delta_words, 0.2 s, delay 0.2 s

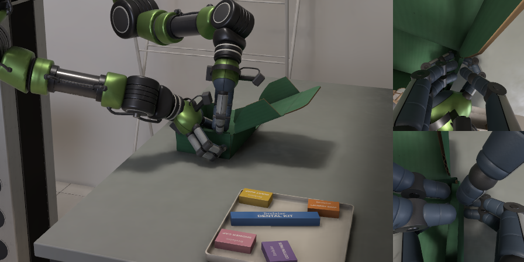R 73 541 1337, 75 64 -16, -28 8 -96, 15, tips 0 -17 129, 12 15 129, -12 14 129. L 61 478 1336, -7 100 1, -11 1 -99, 3, tips 0 11 146, 12 -10 146, -12 -9 146. Base. Camera 558, 1 35 94, 100 -2 0

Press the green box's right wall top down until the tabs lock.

R left 37 up 30 away 15 tipleft 1 open 10t500496500i500506500m500506500 L down 14 away 1 tipaway 0 open 6t500500500i500500500m500489505 B500500500
